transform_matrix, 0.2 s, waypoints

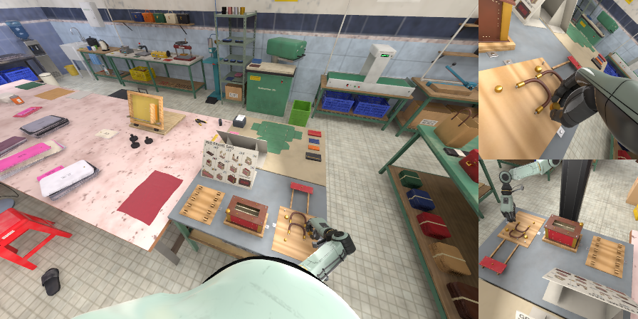R 573 -215 66, 0 -1 -100, 91 42 0, 15, tips 19 39 148, 31 73 149, 8 73 149, -13 50 71. Base. Head 23 46. Camera 104 31 1011, 64 27 -72, 39 -92 0
matrix: -0.415 0.910 -0.001 0.573 0.910 0.415 -0.009 -0.215 -0.008 -0.004 -1.000 0.066; gripper: 0.015; thumb: 0.019 0.039 0.148; index: 0.031 0.073 0.149; middle: 0.008 0.073 0.149; ring: -0.013 0.050 0.071
base: 0.000 0.000 0.000
head: 0.401 0.798

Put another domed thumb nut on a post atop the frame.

matrix: -0.620 0.785 -0.003 0.576 0.785 0.620 -0.001 -0.165 0.001 -0.003 -1.000 0.100; gripper: 0.000; thumb: 0.021 0.053 0.144; index: 0.030 0.067 0.148; middle: 0.008 0.068 0.147; ring: -0.013 0.050 0.069
